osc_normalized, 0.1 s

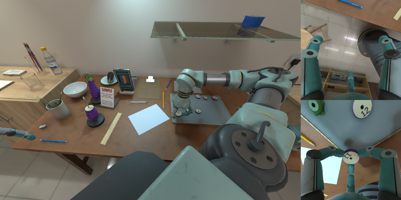R 293 -451 42, 1 0 -100, -90 43 0, 36, tips 0 -26 132, 23 13 132, -22 13 132. L 479 199 211, 0 0 -100, 0 -100 0, 142, tips 0 82 147, 71 -41 147, -71 -41 147. Base. Head -41 43. Camera 86 -56 547, 55 -48 -68, -66 -75 0

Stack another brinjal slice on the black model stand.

[0.061, 0.074, 0.109, 0.001, 0.000, -0.075, 0.70, 0.000, 0.000, 0.000, 0.000, 0.000, 0.000, 0.000, 0.000, 0.000, 0.000, 0.000, 0.000, 0.000, 0.000, 0.000, -1.00, 0.000, 0.000, 0.000, 0.000, 0.000, 0.000, 0.000, 0.000, 0.000, 0.000, 0.000, 0.000, 0.000, 0.000]
